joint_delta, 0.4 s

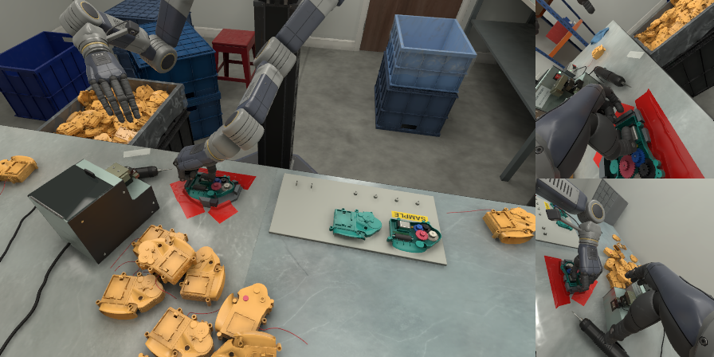R joints 55 34 -37 97 67 -84 -43, 512 -240 193, 24 24 -94, 66 67 34, 96, tips 15 -12 123, 21 106 124, 4 106 125, -13 107 122, -28 104 102. L joints -38 52 53 45 7 -83 -92, 537 -91 24, 1 -14 -99, -1 99 -14, 16, tips 17 -26 104, 17 -70 108, 6 -44 74, -10 -40 66, -21 -39 60. Torso joints 565. Base. Camera 1067 217 611, -69 -15 -71, -22 98 0

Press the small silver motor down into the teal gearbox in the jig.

R498503500497501500501500 L508495506480505510486507t500507505i500500500m500500500r500500500l500500500 T499 B500500500
